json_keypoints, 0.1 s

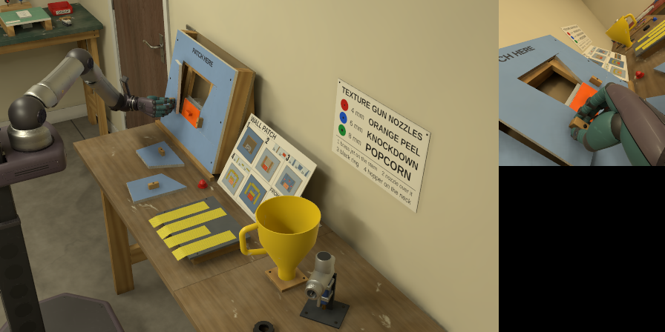R 667 258 186, 99 -15 -5, -14 -98 12, 9, tips 15 32 125, 20 56 126, 4 56 125, -12 54 121, -28 52 110. Base. Camera -215 -1934 1334, 42 74 -53, 87 -49 1
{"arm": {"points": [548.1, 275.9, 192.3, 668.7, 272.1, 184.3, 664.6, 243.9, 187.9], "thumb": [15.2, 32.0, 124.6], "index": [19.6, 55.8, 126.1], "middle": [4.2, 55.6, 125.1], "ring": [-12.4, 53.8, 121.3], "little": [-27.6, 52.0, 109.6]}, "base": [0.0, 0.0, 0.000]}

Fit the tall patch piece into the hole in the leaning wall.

{"arm": {"points": [560.3, 274.5, 188.4, 680.4, 268.7, 180.8, 677.9, 249.0, 182.9], "thumb": [18.1, 54.7, 116.6], "index": [19.5, 40.2, 119.9], "middle": [4.4, 52.6, 123.9], "ring": [-11.9, 50.3, 119.9], "little": [-27.6, 51.9, 109.6]}, "base": [0.1, 0.0, 0.000]}
